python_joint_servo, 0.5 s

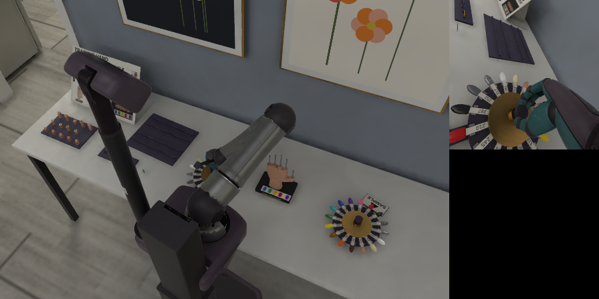R joints 12 67 39 122 10 -26 -66, 388 235 93, -1 1 -100, 58 82 0, 21, tips 15 27 124, 24 63 125, 5 63 125, -10 43 56, -22 42 51. Torso joints 814. Base. Camera -407 -444 1501, 50 38 -78, 57 -82 -4
arm.servo_j([0.203, 1.164, 0.672, 2.125, 0.179, -0.456, -1.150])
arm.gripper.move(0.021)
arm.move_thumb(0.015, 0.027, 0.124)
arm.move_index(0.024, 0.063, 0.125)
arm.move_middle(0.005, 0.063, 0.125)
arm.move_ring(-0.010, 0.043, 0.056)
arm.move_little(-0.022, 0.042, 0.051)
torso.move(0.814)
base.move(0.000, 0.000, 0.000)

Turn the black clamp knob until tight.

arm.servo_j([-0.061, 1.313, 0.854, 2.058, 0.996, -1.314, -0.593])
arm.gripper.move(0.006)
arm.move_thumb(0.019, 0.056, 0.113)
arm.move_index(0.022, 0.053, 0.121)
arm.move_middle(0.005, 0.052, 0.120)
arm.move_ring(-0.011, 0.042, 0.056)
arm.move_little(-0.021, 0.042, 0.051)
